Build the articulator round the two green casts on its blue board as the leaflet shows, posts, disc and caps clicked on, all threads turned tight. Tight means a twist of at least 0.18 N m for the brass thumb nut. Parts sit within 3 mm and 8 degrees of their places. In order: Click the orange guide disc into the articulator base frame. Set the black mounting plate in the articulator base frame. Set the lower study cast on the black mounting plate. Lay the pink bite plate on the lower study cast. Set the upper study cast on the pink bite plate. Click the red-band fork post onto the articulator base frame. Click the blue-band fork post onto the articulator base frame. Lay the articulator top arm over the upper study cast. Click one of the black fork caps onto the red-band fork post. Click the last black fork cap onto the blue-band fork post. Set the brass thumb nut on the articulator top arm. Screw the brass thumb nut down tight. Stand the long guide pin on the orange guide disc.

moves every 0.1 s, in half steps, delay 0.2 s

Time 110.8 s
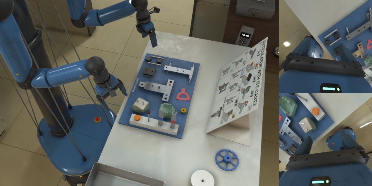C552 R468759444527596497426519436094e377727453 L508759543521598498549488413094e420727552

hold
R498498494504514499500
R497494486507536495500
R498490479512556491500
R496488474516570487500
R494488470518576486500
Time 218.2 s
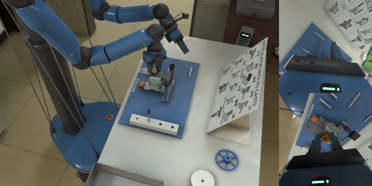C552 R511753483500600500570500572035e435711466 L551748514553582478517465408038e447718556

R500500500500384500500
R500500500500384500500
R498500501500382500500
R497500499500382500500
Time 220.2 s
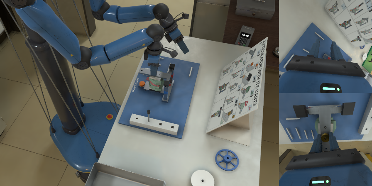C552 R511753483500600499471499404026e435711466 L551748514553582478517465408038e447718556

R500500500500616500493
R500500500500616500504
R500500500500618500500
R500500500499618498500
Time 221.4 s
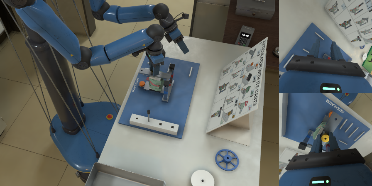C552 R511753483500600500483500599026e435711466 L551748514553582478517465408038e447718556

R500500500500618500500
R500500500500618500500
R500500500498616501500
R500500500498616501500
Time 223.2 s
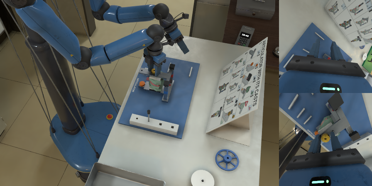C552 R511754483500600500569500428035e435711466 L551748514553582478517465408038e447718556

R500500500500384500500
R498500501500384500500
R498498501500384500500
R500500500500384500500
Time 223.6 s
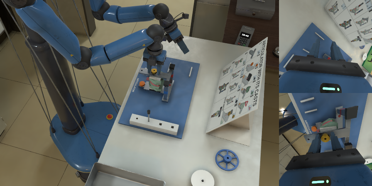C552 R511754483500600500600500502035e435711466 L551748514553582478517465408038e447718556

R500500500500384500500
R500500500500384500500
R500500500501384502500
R500498500501384502500
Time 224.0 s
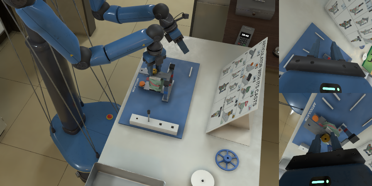C552 R511754483500600500561500579035e435711466 L551748514553582478517465408038e447718556

R500498500500382500500
R499500498500382500500
R497500499500384500500
R498500501500384500500
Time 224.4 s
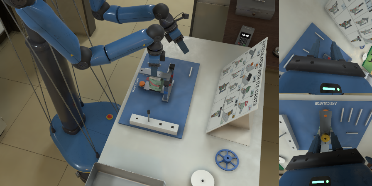C552 R512753483500600500487500599035e435711466 L551748514553582478517465408038e447718556

R500500500500384500500
R500498500500384500500
R500498500500384500500
R500500500500384500500
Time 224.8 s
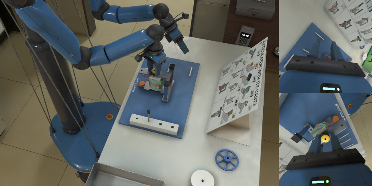C552 R511754483500600500415500552035e435711466 L551748514553582478517465408038e447718556

R500500500500384500500
R500500500500384500500
R500500500500382500500
R500498500500382500500
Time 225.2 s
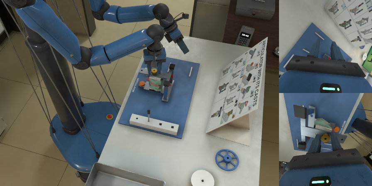C552 R511754483500600500410500456035e435711466 L551748514553582478517465408038e447718556

R500498500500384500500
R500500500500392500485
R498500501500432500500
R498500501500484500500
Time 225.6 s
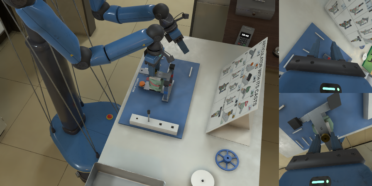C552 R511753483500600500467500406035e435711466 L551748514553582478517465408038e447718556

R500500500500546500500
R500500500500594500500
R500500500500614500500
R500500500500616500494
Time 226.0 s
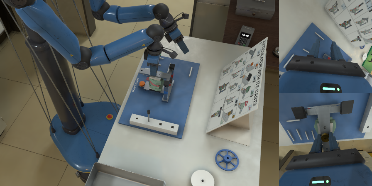C552 R511754483500600500451500413025e435711466 L551748514553582478517465408038e447718556

R500500500500616500500
R500500500500618500500
R500500500500618500500
R500500500500616500500
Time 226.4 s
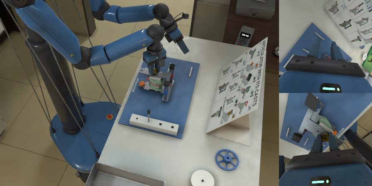C552 R511754483500600500404500472024e435711466 L551748514553582478517465408038e447718556

R500500500497616499500
R499500498498618501500
R499500498500618500500
R500500500499616498500
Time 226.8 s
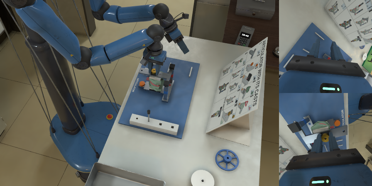C552 R511754483500600500419500558024e435711466 L551748514553582478517465408038e447718556

R500500500498616501500
R500500500500618500500
R497500499499618498500
R498500501500616500500
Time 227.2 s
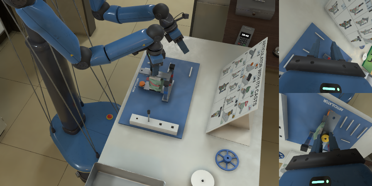C552 R512754483500600500506500600024e435711466 L551748514553582478517465408038e447718556

R500500500500616500500
R500500500498618501500
R500500500500618500500
R498500501500616500500
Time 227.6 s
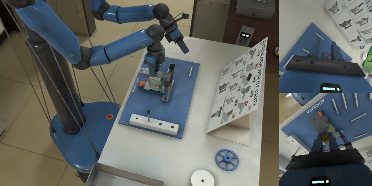C552 R512754483500600500582500557024e435711466 L551748513553582478517465408038e447718556

R500500500500616500500
R500500500500618500500
R500500500500618500500
R500500500500608500511
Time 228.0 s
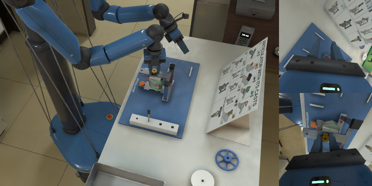C552 R511754483500600500596500472024e435711466 L551748513553582478517465408038e447718556

R500500500500566500500
R500500500500514500500
R500500500500452500500
R500500500500404500500
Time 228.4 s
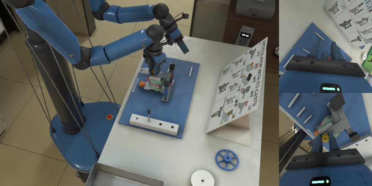C552 R511754483500600500570500428024e435711466 L551748514553582478517465408038e447718556

R500500500500386500500
R498500501498384501500
R498500501498384501500
R500500500501384502500
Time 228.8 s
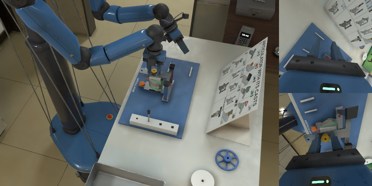C552 R511754483500600500600500491035e435711466 L551748514553582478517465408038e447718556

R500498500501384502500
R500498500500384500500
R500500500500384500500
R500500500500382500500
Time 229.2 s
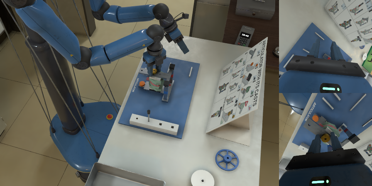C552 R511754483500600500561500579035e435711466 L551748514553582478517465408038e447718556

R500498500500384500500
R500500500501384502500
R500500500501384502500
R500500500500384500500
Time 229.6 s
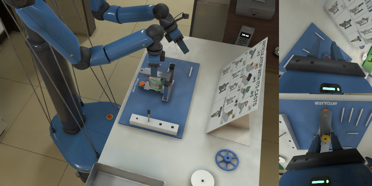C552 R511754483500600500476500597035e435711466 L551748514553582478517465408038e447718556

R500500500500384500500
R498498501500384500500
R498498501500384500500
R500500500500382500500
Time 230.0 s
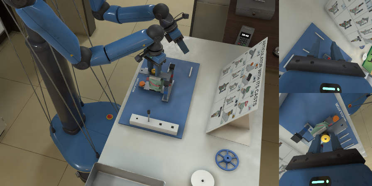C552 R512754483500600500415500552035e435711466 L551748514553582478517465408038e447718556

R500500500500382500500
R500500500500384500500
R500500500500384500500
R500500500500384500500
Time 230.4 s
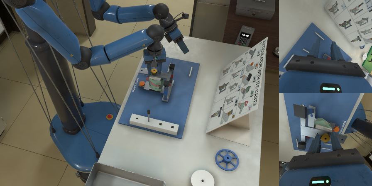C552 R511754483500600500406500465035e435711466 L551748514553582478517465408038e447718556

R500498500500384500500
R500498500500392500485
R500500500500432500500
R500500500500476500500
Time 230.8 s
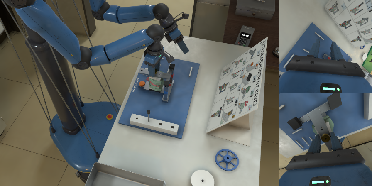C552 R511754483500600500476500403035e435711466 L551748514553582478517465408038e447718556

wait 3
R498500501500500500494
hold
hold
R500500500500550500500
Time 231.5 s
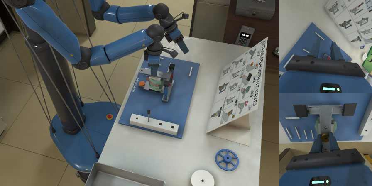C552 R511754483500600500487500401025e435711466 L551748513553582478517465408038e447718556

R500500500500600500500
R500500500500616500500
R500500500500616500500
R500500500500616500500
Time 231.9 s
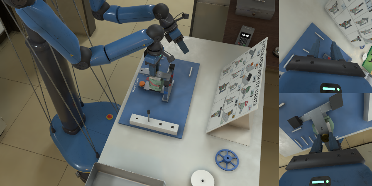C552 R511754483500600500433500426025e435711466 L551748514553582478517465408038e447718556

R500500500500616500500
R500500500500618500500
R500500500500618500500
R500500500500616500500
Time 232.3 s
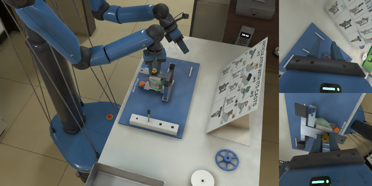C552 R511754483500600500401500517025e435711466 L551748514553582478517465408038e447718556

R500500500500616500500
R500500500500618500500
R500500500500618500500
R500500500500616500500
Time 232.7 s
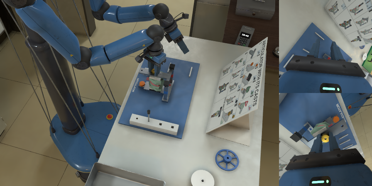C552 R511754483500600500452500588025e435711466 L551748514553582478517465408038e447718556

R500500500498616501500
R500500500498618501500
R500500500500618500500
R500500500499616498500
